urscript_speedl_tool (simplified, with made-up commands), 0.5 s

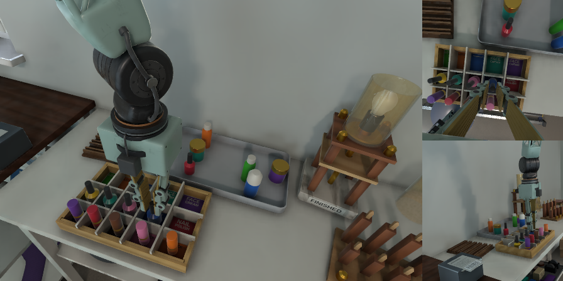R -96 495 320, 0 100 0, 96 0 -29, 23. Base. Camera 589, 6 67 74, 100 -9 0

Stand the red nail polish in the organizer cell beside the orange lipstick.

speedl(in_tool([0.129, 0.014, -0.103, 0.00, 0.00, 0.00]), a=5)
rq_move(216)
set_base([0.000, 0.000, 0.000])
